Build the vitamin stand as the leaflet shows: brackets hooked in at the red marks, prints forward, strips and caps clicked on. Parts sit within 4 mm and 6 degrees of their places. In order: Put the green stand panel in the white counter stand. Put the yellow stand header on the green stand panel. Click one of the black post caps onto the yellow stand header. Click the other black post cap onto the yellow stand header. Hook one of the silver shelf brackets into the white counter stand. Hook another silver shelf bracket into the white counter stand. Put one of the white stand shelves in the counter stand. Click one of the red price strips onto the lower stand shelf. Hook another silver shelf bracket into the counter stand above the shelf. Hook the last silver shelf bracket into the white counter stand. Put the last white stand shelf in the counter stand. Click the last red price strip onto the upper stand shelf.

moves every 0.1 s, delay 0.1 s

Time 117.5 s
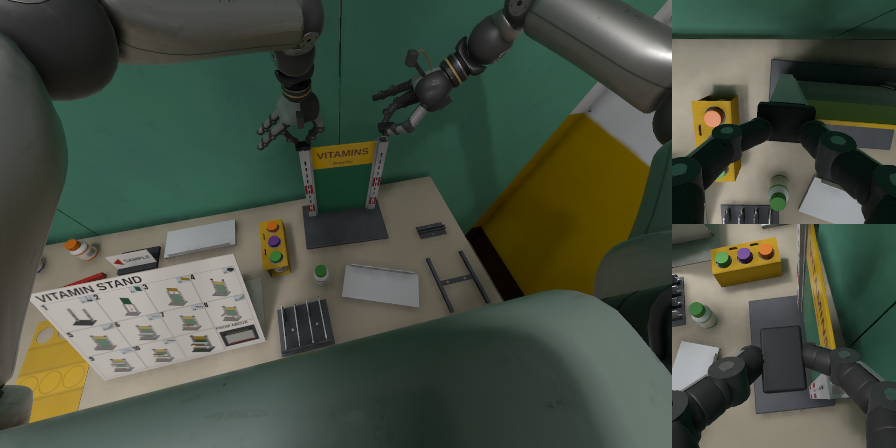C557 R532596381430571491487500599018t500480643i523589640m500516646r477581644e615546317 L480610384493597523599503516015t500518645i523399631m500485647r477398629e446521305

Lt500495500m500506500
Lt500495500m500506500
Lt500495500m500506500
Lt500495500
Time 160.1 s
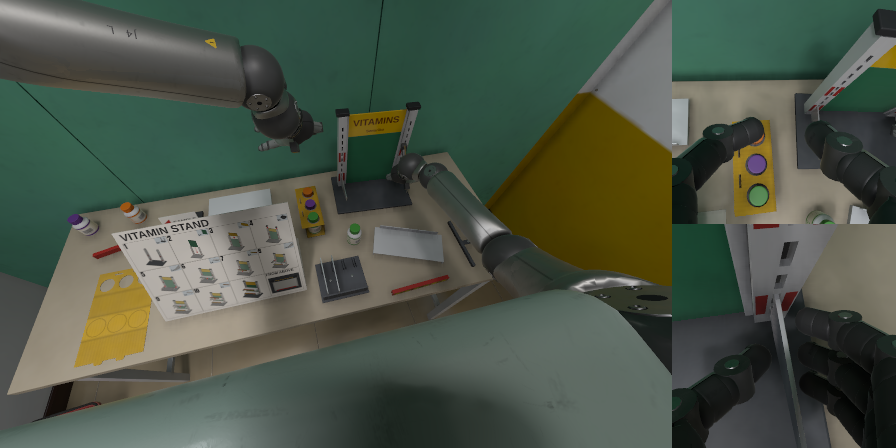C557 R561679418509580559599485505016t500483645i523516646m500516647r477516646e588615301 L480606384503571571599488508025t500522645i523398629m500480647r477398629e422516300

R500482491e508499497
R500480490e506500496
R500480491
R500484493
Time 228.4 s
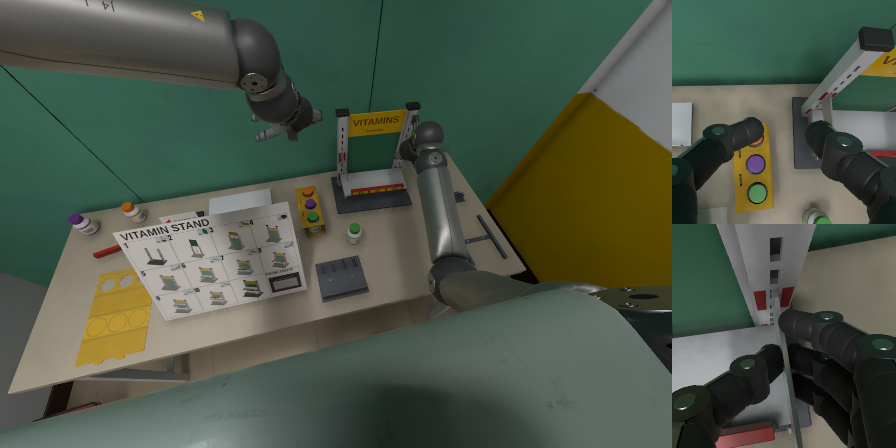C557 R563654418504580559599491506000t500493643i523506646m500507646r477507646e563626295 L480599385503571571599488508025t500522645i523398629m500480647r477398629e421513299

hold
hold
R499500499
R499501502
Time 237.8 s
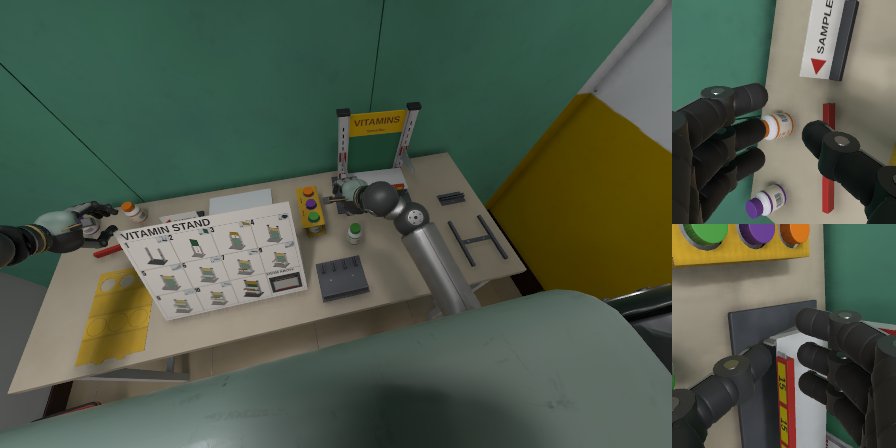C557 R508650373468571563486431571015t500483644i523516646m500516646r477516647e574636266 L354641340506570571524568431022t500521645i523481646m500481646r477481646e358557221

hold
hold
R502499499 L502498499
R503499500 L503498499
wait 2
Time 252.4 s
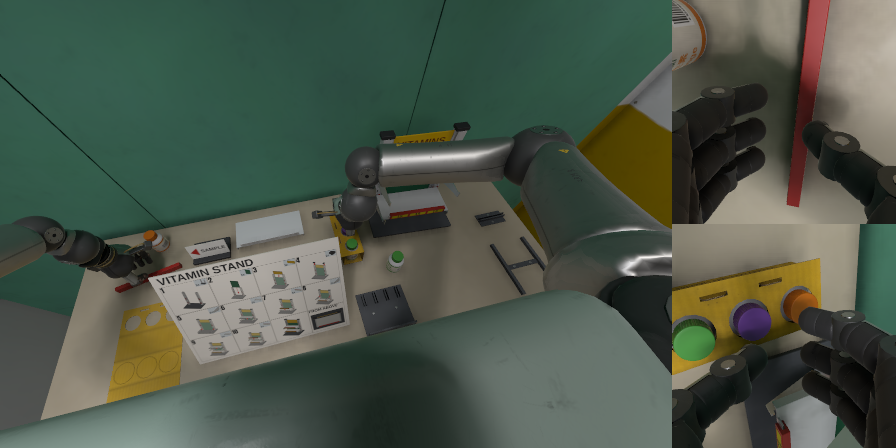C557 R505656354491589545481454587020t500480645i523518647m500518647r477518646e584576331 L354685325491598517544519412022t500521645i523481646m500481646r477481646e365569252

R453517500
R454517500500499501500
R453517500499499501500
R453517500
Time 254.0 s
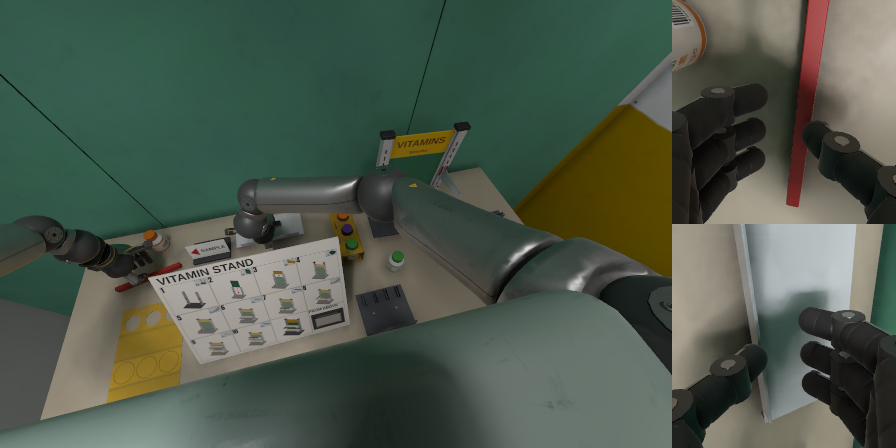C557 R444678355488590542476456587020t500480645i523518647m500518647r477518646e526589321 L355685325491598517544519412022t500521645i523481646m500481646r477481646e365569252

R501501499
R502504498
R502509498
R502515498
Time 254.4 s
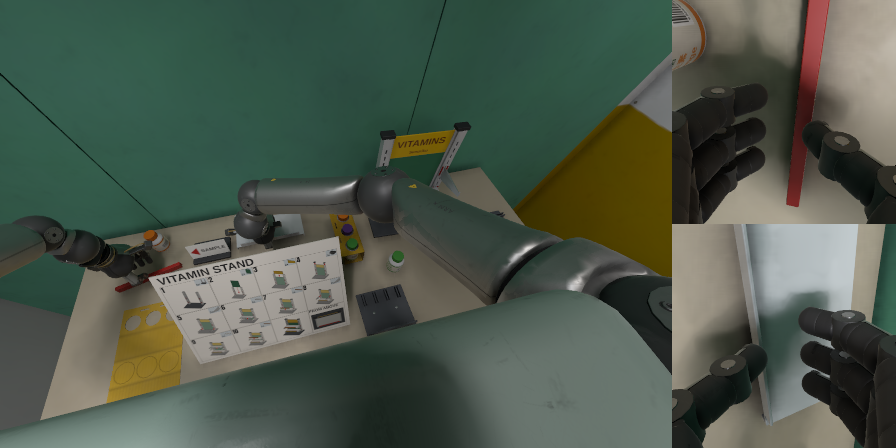C557 R444679355488590542476456587020t500480645i523518647m500518647r477518646e526589321 L355685325492598517544519412022t500521645i523481646m500481646r477481646e365569252

R502518497e493504494
R502518498
R502515499
R502512499
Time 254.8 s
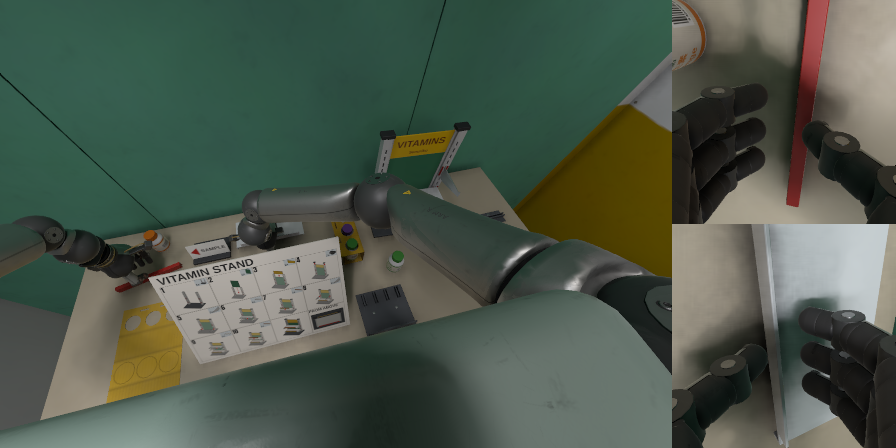C557 R445688355489590542476456587020t500480645i523518647m500518647r477518646e524592318 L355685325491598517544519412022t500521645i523481646m500481646r477481646e365569252

R501506499
hold
hold
hold
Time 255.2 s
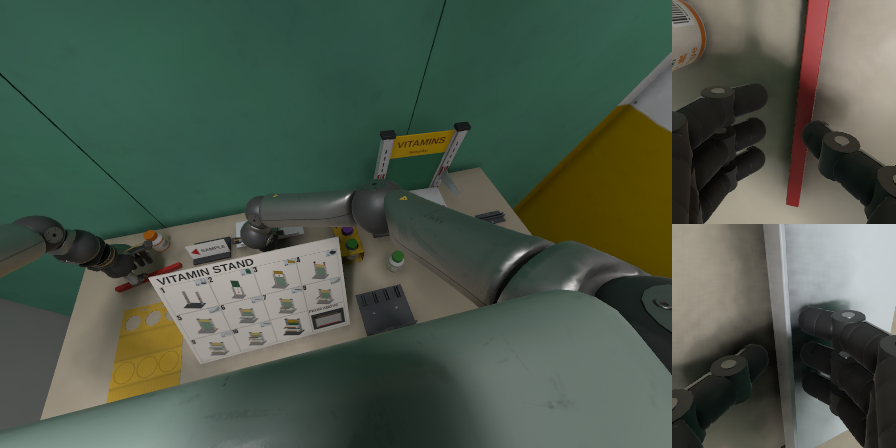C557 R444691355488590542476456587019t500481645i523518647m500518647r477518646e523593318 L355685325491598517544519412022t500521645i523481646m500481646r477481646e365569252

Rt500499500
hold
R502499499
R503499499
hold
Rt500498500
hold
Rt500501500i500498500m500497499r500499500
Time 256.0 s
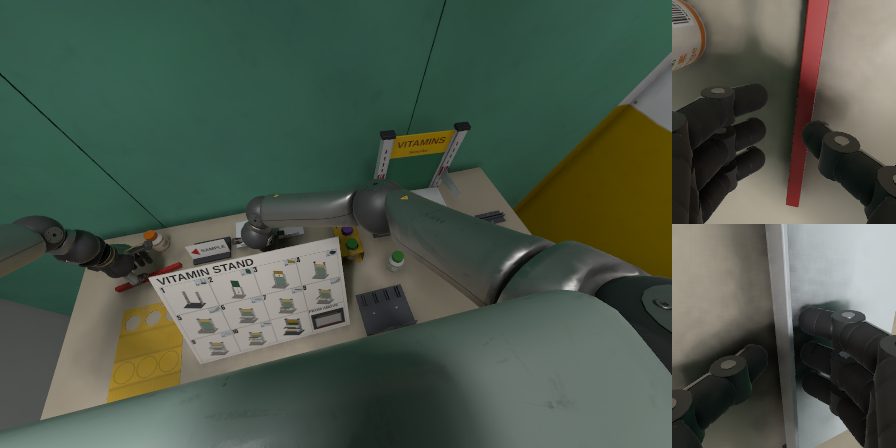C557 R445691354488590542476456587020t500480645i523518647m500518647r477518646e524593318 L355685325491598517544519412022t500521645i523481646m500481646r477481646e365569252

Rt500504500i500495500m500494499r500496500
hold
Rt500504500i500495500m500495500r500495500
R501499499t500504500i500495500m500496500r500495500
Rt500504500i500494500m500496500r500495500
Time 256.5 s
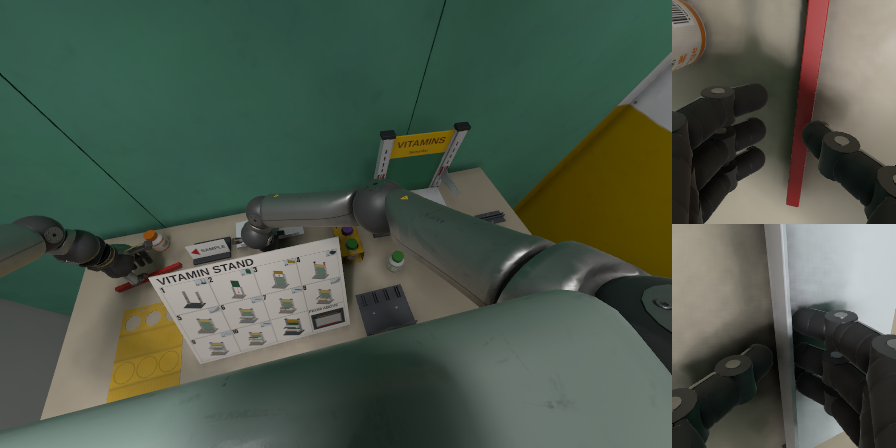C557 R445690355488590542477456587010t500484645i523514647m500512646r477514646e524593318 L355685325491598517544519412022t500521645i523481646m500481646r477481646e365569252

Rt500504500i500494499m500495500r500495500
Rt500504500i500493499m500495500r500495500
Rt500504500i500493499m500495500r500495500
Rt500499500i500493499m500494499r500495500
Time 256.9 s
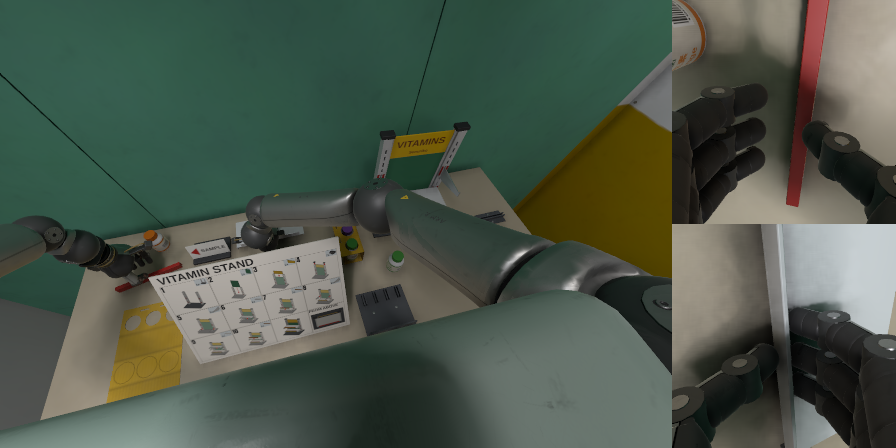C557 R445690355488590543477456587004t500488645i523511647m500509647r477508647e524593318 L355685325491598517544519412022t500521645i523481646m500481646r477481646e365569252

Rt500507497i500495498m500495498r500496498
Rt500522488i500488494m500488494r500489494
Rt500533478i500481490m500482490r500482490
Rt500534475i500480489m500480489r500481489
R502501499t500533477i500481490m500480489r500480489
R502496499t500532478
R501489499
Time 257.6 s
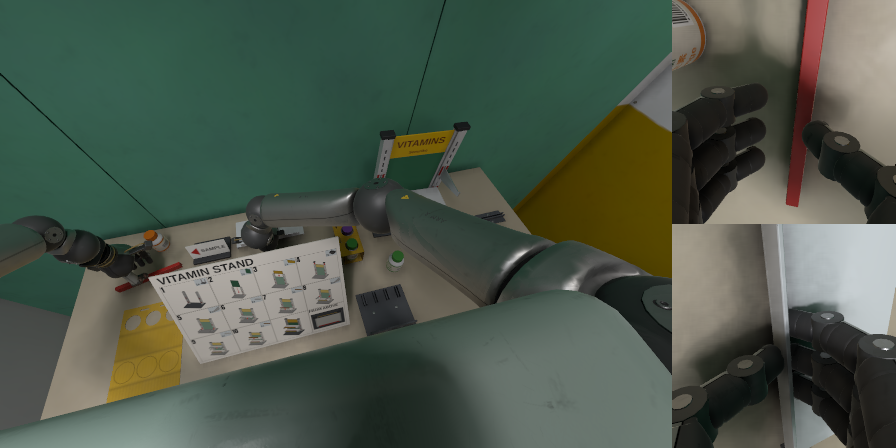C557 R445690355488590543477456587000t500492643i523507646m500507646r477506646e524593318 L355685325491598517544519412022t500521645i523481646m500481646r477481646e365569252

R501481499500500499500
R501477499
R501477499
R501482499
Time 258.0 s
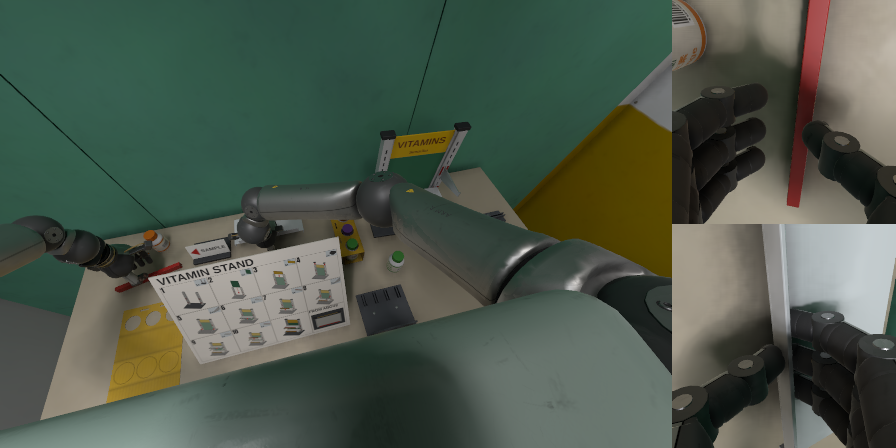C557 R445681355489590542476456587000t500492643i523507646m500507646r477506646e526590321 L355685325491598517544519412022t500521645i523481646m500481646r477481646e365569252

R501490499
R501496499
hold
hold
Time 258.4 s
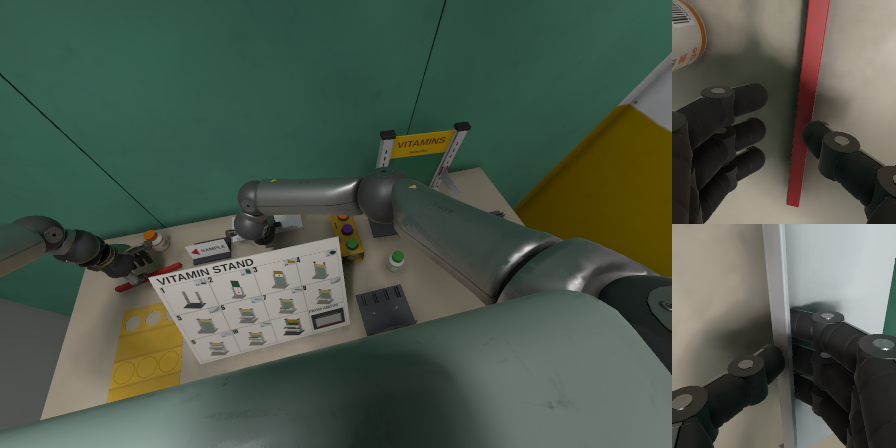C557 R445679354489590542476456587000t500492643i523507646m500507646r477506646e526589321 L355685325491598517544519412022t500521645i523481646m500481646r477481646e365569252

R502490498501500503500e504495505
R502479498502500505500
R506465498502501508500t500530479m500479488r500479488
R512457497502501510500
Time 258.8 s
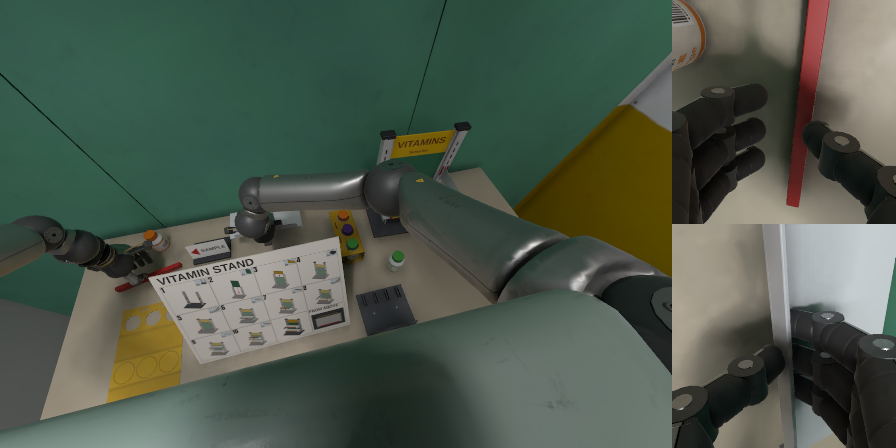C557 R445673354485589544478454586000t500492643i523507646m500507646r477506646e529588323 L355685325492598517544519412022t500521645i523481646m500481646r477481646e365569252

R521454498502501510500e539487517
R528458497502501508500
R535462497502501507500
R540467497502501505500
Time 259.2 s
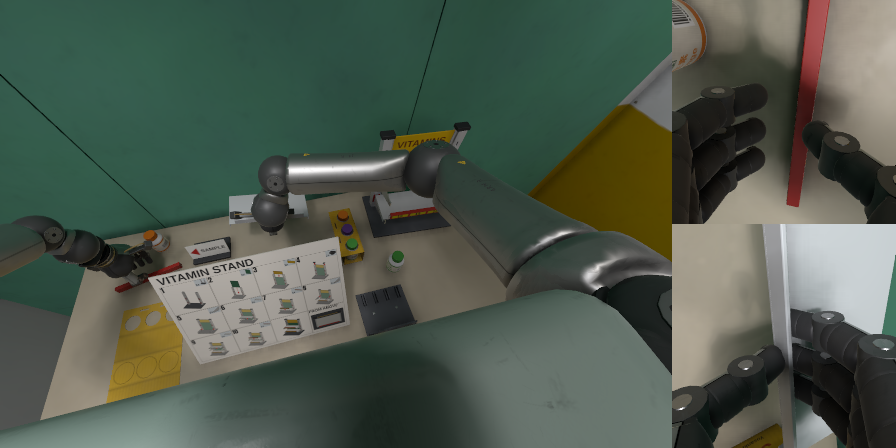C557 R454654354473584546486449585000t500492643i523507646m500507646r477506646e546583330 L355685325491598517544519412022t500521645i523481646m500481646r477481646e365569252

R544472497501500503500e546491505
R546476497501500503500e547488502
R548480498e547489499
R550482498e548490496
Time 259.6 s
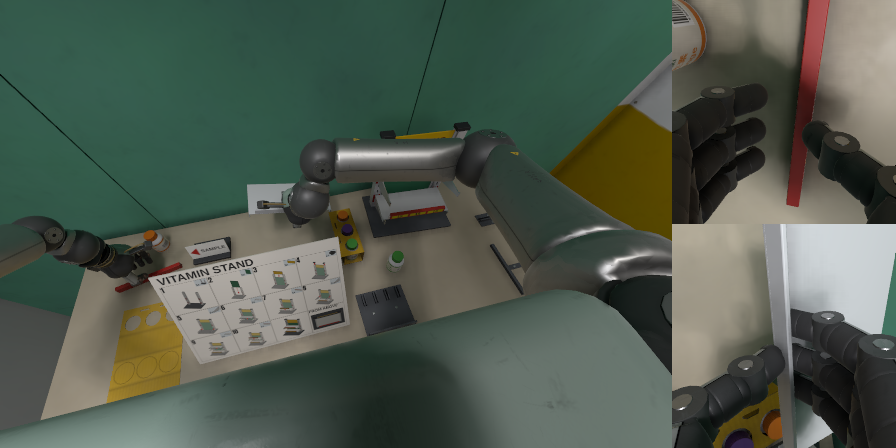C557 R474643353469582548490447584000t500492643i523507646m500507646r477506646e568579333 L354685325492598517544519412022t500521645i523481646m500481646r477481646e365569252

R551485498e549490492
R551487498e549489488
R550489498e549489484
R550490498501500499500t500530480
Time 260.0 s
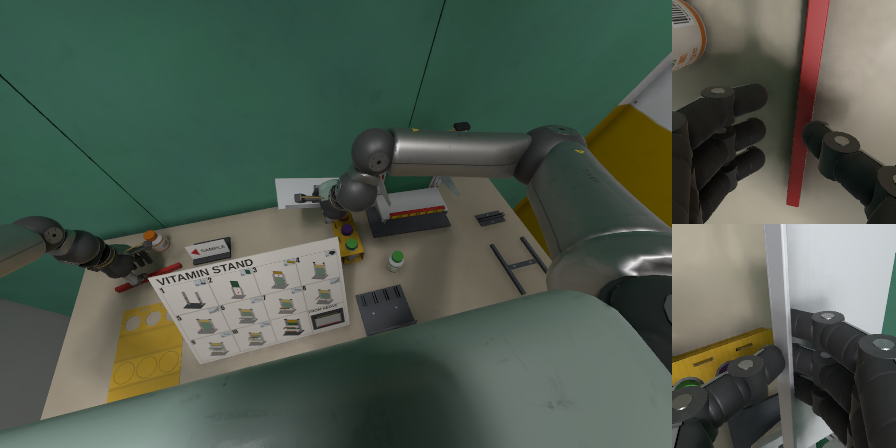C557 R495637353469582548490447584000t500492643i523507646m500507646r477506646e589575329 L354685325492598517544519412022t500521645i523481646m500481646r477481646e365569252

R551491498500499498500
R552492498500499498500
R552493498500500498500
R551494498500500497500
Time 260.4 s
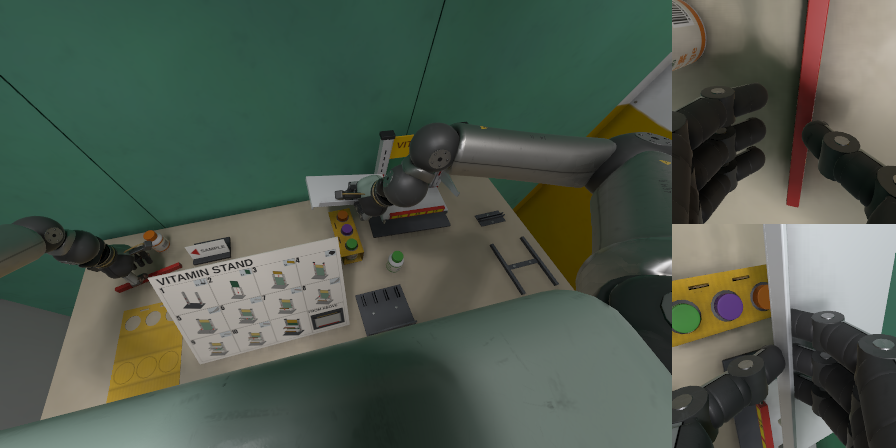C557 R518634353471583548487447584000t500492643i523507646m500507646r477506646e611570318 L354685325492598517544519412022t500521645i523481646m500481646r477481646e364569252

R552494499500500497500
R551495498500501497500
R552496498500501496500
R551496498500500496500
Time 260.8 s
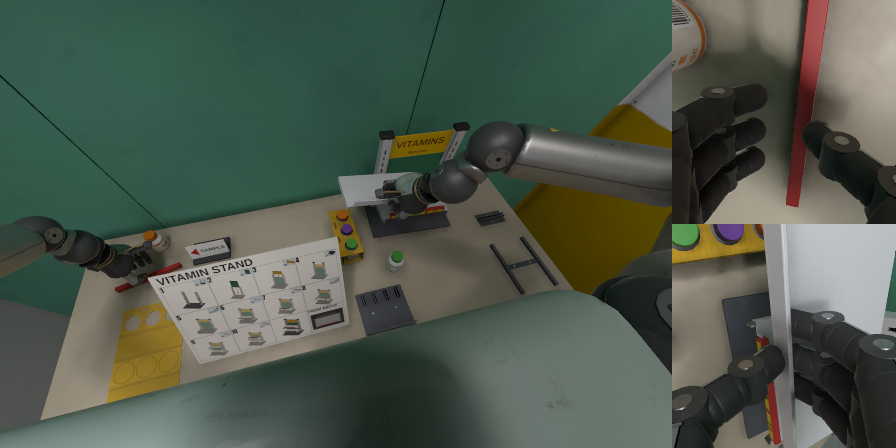C557 R540632353475584548485448584000t500492643i523507646m500507646r477506646e629563302 L354685325491598517544519412022t500521645i523481646m500481646r477481646e364569252

R551497499500501496500
R549497499500502495500
R547496499499503494500t500529481m500478488r500478487
R543495499498504494500
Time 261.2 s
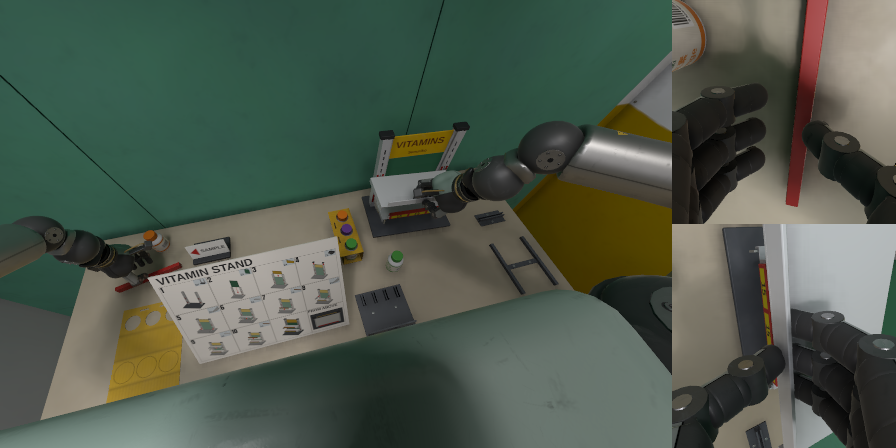C557 R562631353482586548483450585000t500492643i523507646m500507646r477506646e639556285 L354685325491598517544519412022t500521645i523481646m500481646r477481646e364569253

R527495500498504494500
R513495501499504495500
hold
hold
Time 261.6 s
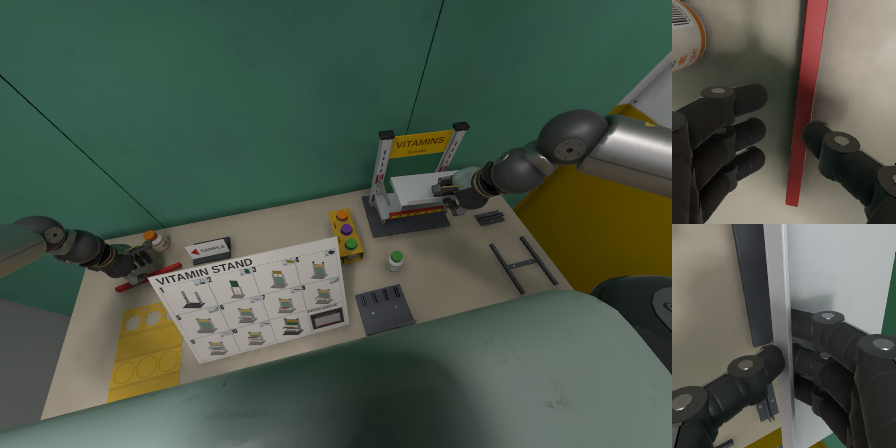C557 R573630354491588546484453587000t500492643i523507646m500506646r477506646e641553281 L354685325491598517544519412022t500521645i523481646m500481646r477481646e364570253

hold
hold
hold
hold
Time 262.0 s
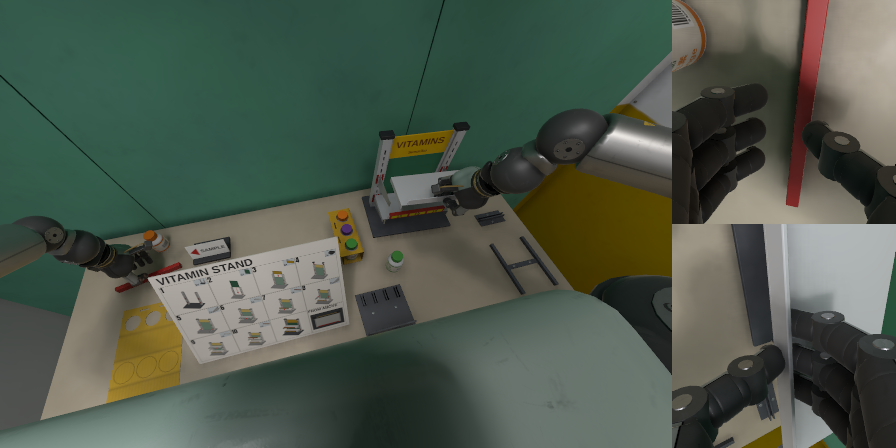C557 R572630354492588546484453587000t500492643i523507646m500506646r477506646e641554281 L354685325491598517544519412022t500521645i523481646m500481646r477481646e364569253

R500498499
R499498499
hold
hold
hold
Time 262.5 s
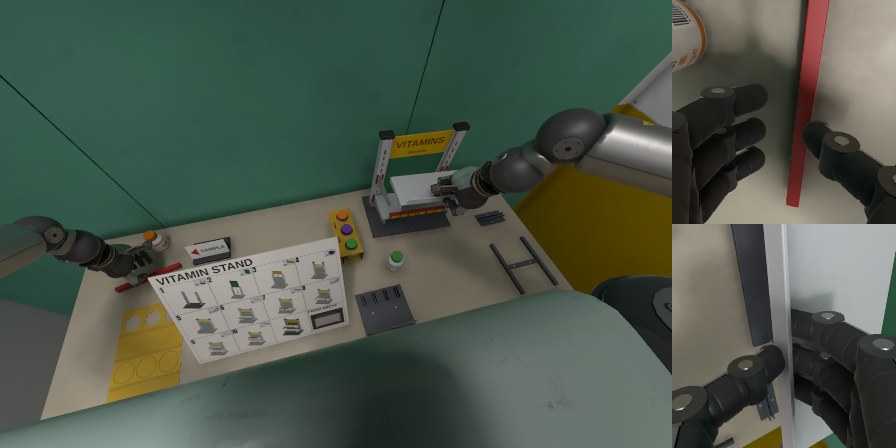C557 R572630354492588546484453587000t500492643i523507646m500506646r477506646e641554281 L354685325491598517544519412022t500521645i523481646m500481646r477481646e364569252

L500499496
L500500494
L500504493
Rt500529482i500480490m500478487 L501510494
L501515496
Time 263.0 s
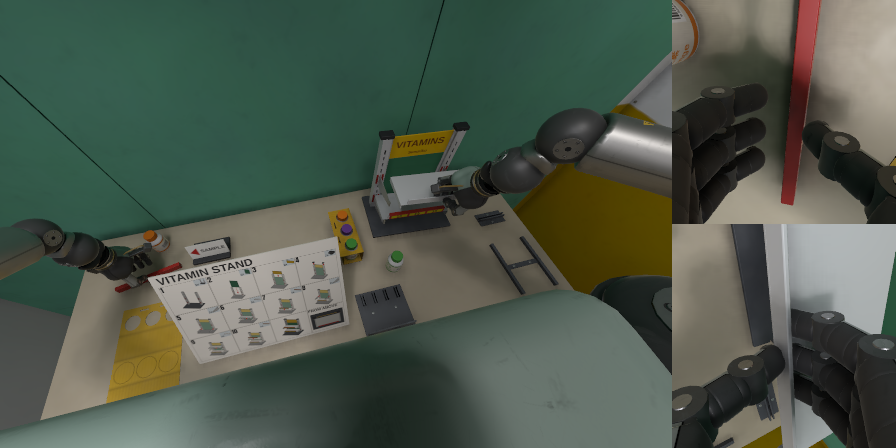C557 R572630354492588546484453587000t500492643i523507646m500506646r477506646e641554281 L354686324491598517544519412022t500521645i523481646m500481646r477481646e364570251

L500517499
L500514499
L501509499
L500504499
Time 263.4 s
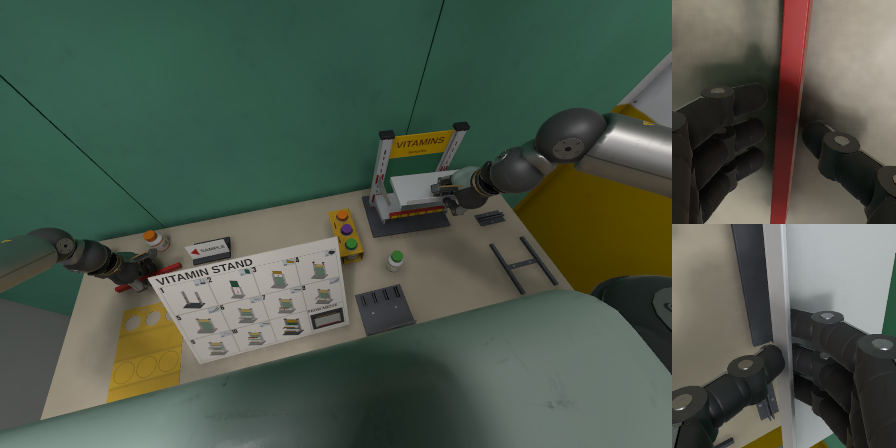C557 R572630354492588546484453587000t500492643i523507646m500506646r477506646e641554281 L354693323491598517544519412022t500521645i523481646m500481646r477481646e365573253

hold
hold
hold
Lt500499500i500501500m500501500r500501500
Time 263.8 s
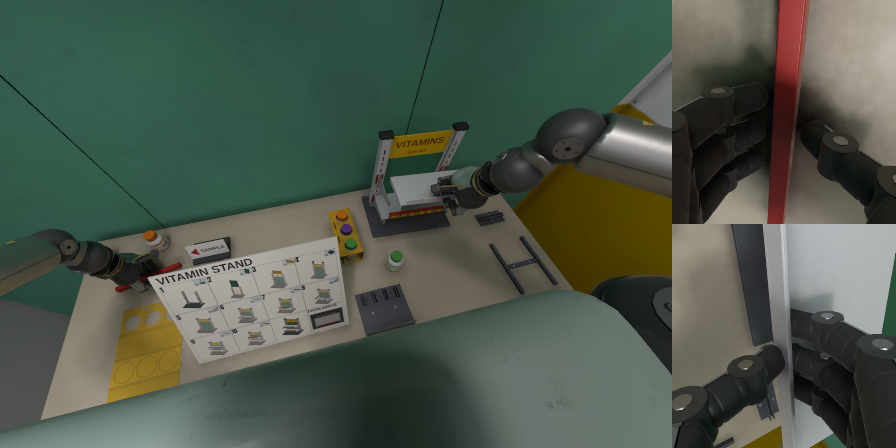C557 R572630354492588546484453587000t500492643i523507646m500506646r477506646e640554282 L354694323491598517544519412021t500520644i523481646m500481646r477481646e365574254

Lt500496500i500504500m500504500r500505500
hold
Li500504500m500505500r500505500
Lt500497501i500504500m500505500r500505500
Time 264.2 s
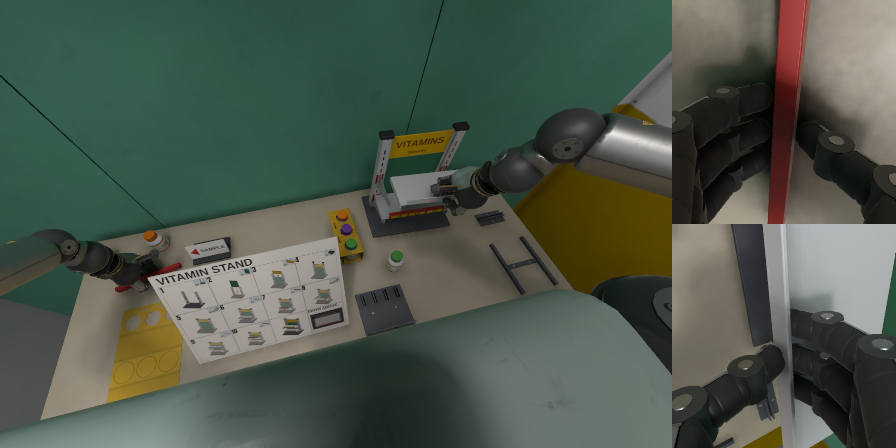C557 R572630354492588546484453587000t500492643i523507646m500506646r477506646e641554282 L354694323491598517544519412014t500516644i523484646m500484646r477485646e366574254

Lt500497501i500504500m500505500r500505500
Lt500499501i500504500m500505500r500505500
Li500501500m500501500r500501500
Rt500528483m500477487 Lt500486494i500507497m500507497r500507497
